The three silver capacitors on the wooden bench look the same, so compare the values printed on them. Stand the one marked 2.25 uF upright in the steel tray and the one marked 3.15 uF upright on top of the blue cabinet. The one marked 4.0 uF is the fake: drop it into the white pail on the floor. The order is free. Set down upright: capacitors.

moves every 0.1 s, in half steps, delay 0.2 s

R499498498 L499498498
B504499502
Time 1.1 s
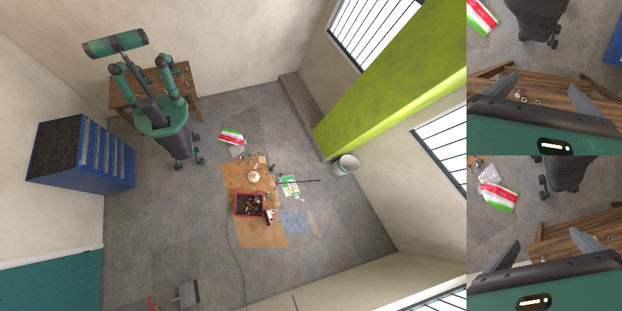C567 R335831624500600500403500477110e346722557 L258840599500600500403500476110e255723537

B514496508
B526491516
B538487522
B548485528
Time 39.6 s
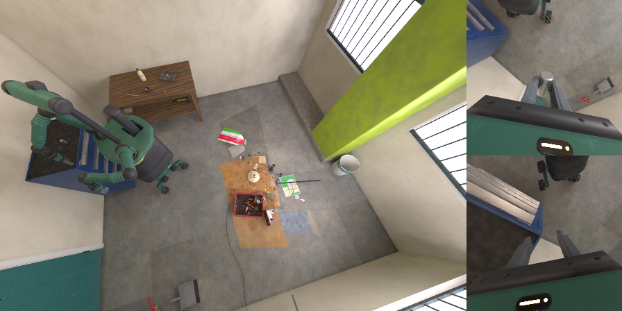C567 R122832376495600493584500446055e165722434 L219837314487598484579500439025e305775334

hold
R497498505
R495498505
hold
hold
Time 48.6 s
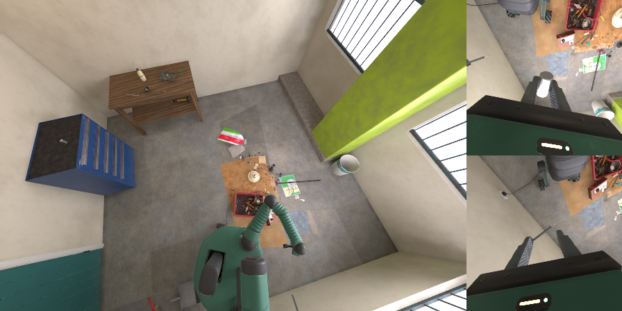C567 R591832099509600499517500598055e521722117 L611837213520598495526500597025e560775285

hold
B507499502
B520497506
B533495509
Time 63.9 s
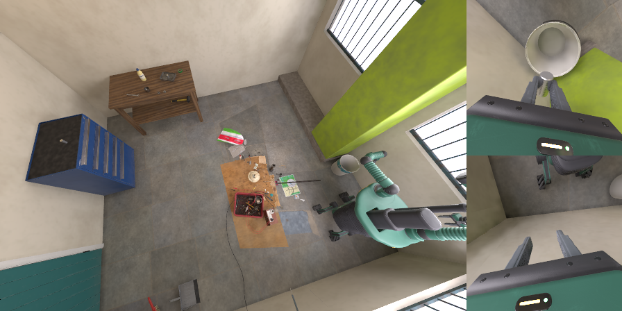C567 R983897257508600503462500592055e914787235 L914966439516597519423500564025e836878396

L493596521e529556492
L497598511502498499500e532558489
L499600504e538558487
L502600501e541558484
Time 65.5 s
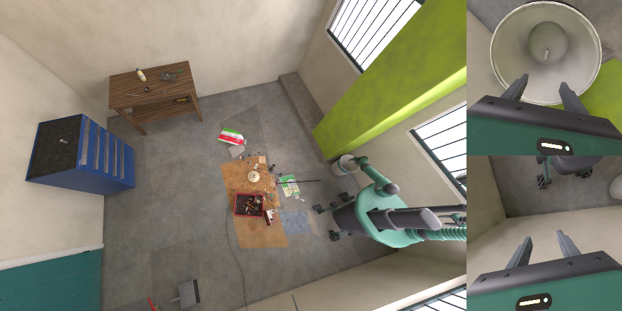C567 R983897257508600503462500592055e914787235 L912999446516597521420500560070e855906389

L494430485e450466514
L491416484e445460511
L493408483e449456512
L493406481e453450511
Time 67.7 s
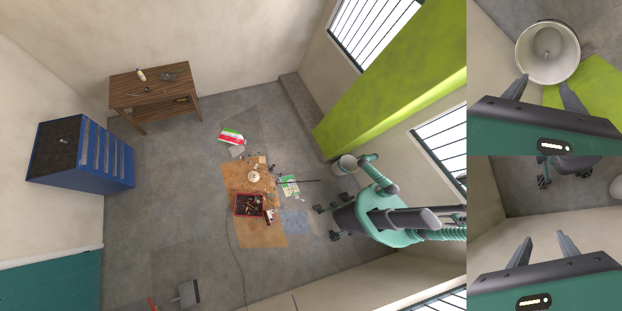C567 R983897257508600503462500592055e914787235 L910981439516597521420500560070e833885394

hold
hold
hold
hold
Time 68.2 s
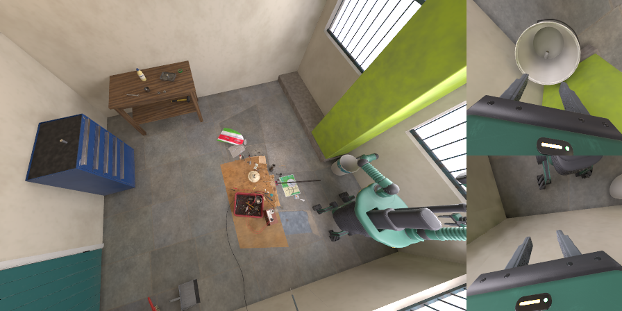C567 R983897257508600503462500592055e914787235 L910981439516597521420500560070e833885394

done
